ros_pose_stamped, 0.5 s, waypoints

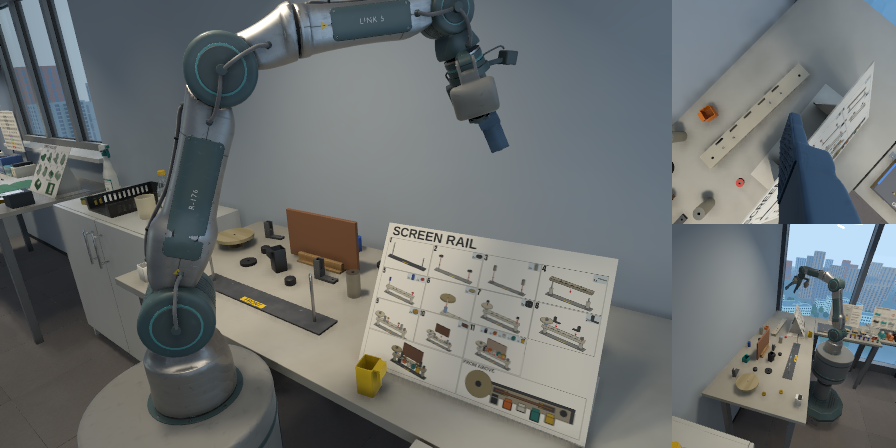R 589 -240 436, 37 -21 -90, -73 -67 -14, 90. Base. Camera -128 -716 588, 55 77 -34, 80 -60 -7
pose: {position: {x: 0.5892, y: -0.2403, z: 0.4363}, orientation: {x: 0.886, y: -0.408, z: 0.219, w: 0.019}}
gripper: {position: 0.0900}
base: {forward: 0.0000, left: 0.0000, turn_left: 0.000}

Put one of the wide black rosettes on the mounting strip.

pose: {position: {x: 0.6031, y: -0.1383, z: 0.3563}, orientation: {x: 0.857, y: -0.495, z: 0.125, w: -0.068}}
gripper: {position: 0.0646}
base: {forward: 0.0001, left: -0.0002, turn_left: 0.000}
